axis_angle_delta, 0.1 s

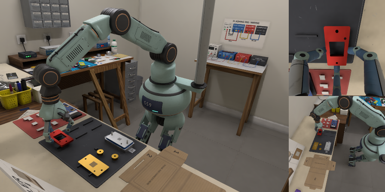R 597 -94 28, -1 1 -100, 87 -49 -1, 57, tips 0 -37 146, 32 19 146, -30 17 145. Base. Camera 929 559 514, -75 -52 -41, -59 80 6

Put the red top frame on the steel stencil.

position: -0.8 1.1 1.9; rotation: 0.91 0.24 0.34 0.1; gripper: 4.2; thumb: 0.0 1.0 -0.2; index: -1.1 -0.9 -0.4; middle: 0.9 -0.5 -0.3
base: 0.0 0.0 0.0
